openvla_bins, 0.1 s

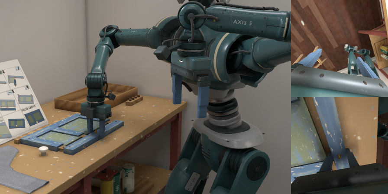R -189 143 1642, -1 97 26, 89 13 -43, 40. L 102 20 1008, -1 97 26, -39 -24 89, 110. Base. Camera 583, 1 -97 -26

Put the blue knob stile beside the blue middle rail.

128 128 128 128 128 128 124 128 128 128 128 128 128 255 128 128 128
